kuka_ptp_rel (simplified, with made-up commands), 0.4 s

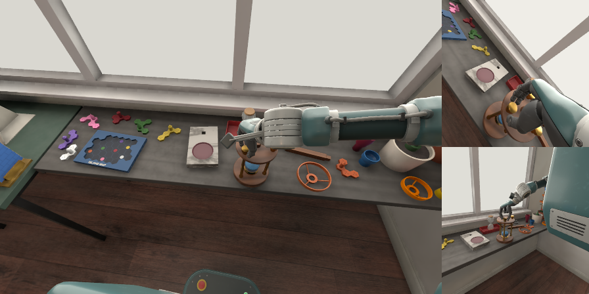R joints 104 37 -115 125 50 -57 79, 474 -7 199, 1 0 -100, 91 41 1, 30, tips 14 24 124, 24 69 125, 6 69 125, -10 40 63, -22 40 56. Torso joints 704. Base. Camera 126 9 657, 59 11 -80, 18 -98 0

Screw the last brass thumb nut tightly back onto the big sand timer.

PTP_REL {A1 5.84, A2 1.88, A3 -7.40, A4 -6.66, A5 25.51, A6 23.20, A7 -47.00}
GRIP(29.7)
SET_ring({ring_x 0.1, ring_y 0.2, ring_z 1.9})
SET_little({little_x -0.1, little_y 0.0, little_z 1.5})
